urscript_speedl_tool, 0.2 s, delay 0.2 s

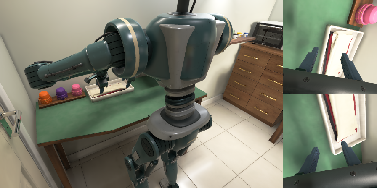R -94 513 918, -22 90 39, -45 -45 78, 53. L -250 508 835, -25 88 39, -45 -47 76, 54. Base. Camera 1374, 1 55 84, 100 -2 0

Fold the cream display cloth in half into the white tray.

speedl(in_tool([-0.021, -0.081, -0.078, 0.25, 0.03, 0.01]), a=5) # right
rq_move(8) # right
speedl(in_tool([-0.005, -0.082, -0.077, 0.24, -0.01, 0.00]), a=5) # left
rq_move(5) # left
set_base([0.000, 0.000, 0.00])
